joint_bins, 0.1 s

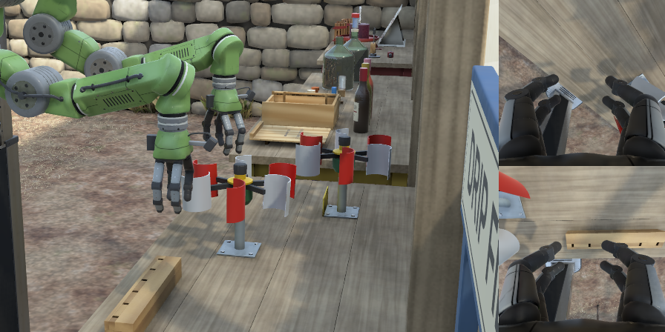R joints 6 -27 80 53 131 133 -146, 463 -236 190, 0 0 -100, 2 -100 0, 60, tips 18 -38 147, 18 38 147, -18 38 147, -18 -38 147. L joints 4 -25 74 60 127 139 -104, 458 225 190, 0 0 -100, 69 -72 0, 70, tips 18 43 147, 18 -43 146, -18 -43 147, -18 43 146. Torso joints 832. Base. Camera 929 -1780 718, -19 94 -27, 98 20 1

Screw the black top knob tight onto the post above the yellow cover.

done
